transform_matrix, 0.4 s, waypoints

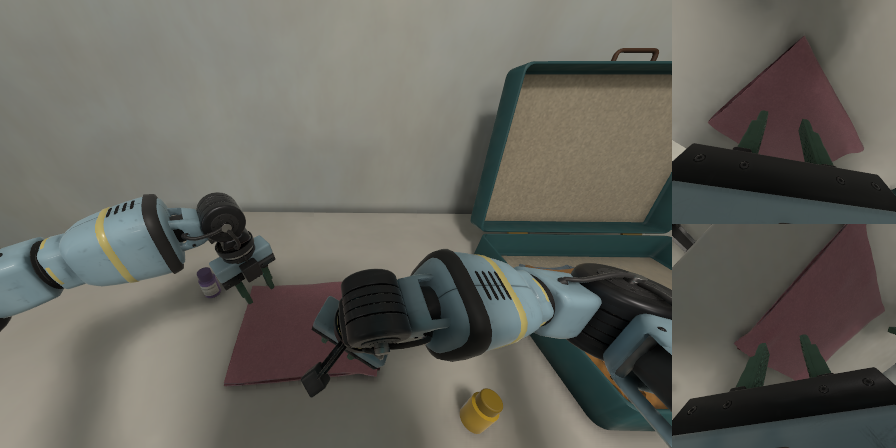R 422 -6 102, 29 18 -94, 40 87 29, 44. L 545 178 104, 4 -12 -99, 67 -73 11, 44. Base. Head 0 34. Camera 205 0 522, 83 0 -57, 0 -100 0
right matrix: -0.868 0.403 0.290 0.422 0.463 0.869 0.176 -0.006 -0.181 0.287 -0.941 0.102; gripper: 0.044
left matrix: 0.742 0.669 0.035 0.545 0.668 -0.734 -0.119 0.178 -0.054 0.112 -0.992 0.104; gripper: 0.044
base: 0.000 0.000 0.000
head: 0.000 0.600

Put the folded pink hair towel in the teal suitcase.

right matrix: -0.924 0.259 0.281 0.429 0.301 0.946 0.118 0.025 -0.235 0.193 -0.952 0.096; gripper: 0.049
left matrix: 0.869 0.491 -0.057 0.582 0.484 -0.869 -0.100 0.138 -0.098 0.059 -0.993 0.097; gripper: 0.049
